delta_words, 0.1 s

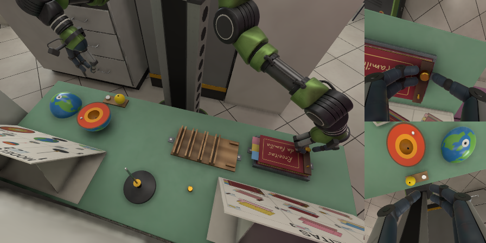R -354 461 545, 0 100 0, -89 0 45, 17, tips 0 -18 145, 12 16 146, -12 16 146. L 428 604 275, -1 100 0, 99 1 -14, 23, tips 0 21 129, 12 -19 131, -12 -19 131. Base. Camera 653, -1 83 55, 100 1 0

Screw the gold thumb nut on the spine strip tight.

R right 0 open 1t500500500i500500500m500500500 L right 1 tipaway 1 ccw 33 tipright 1 open 3t500501500i500499500m500498500 B500500500
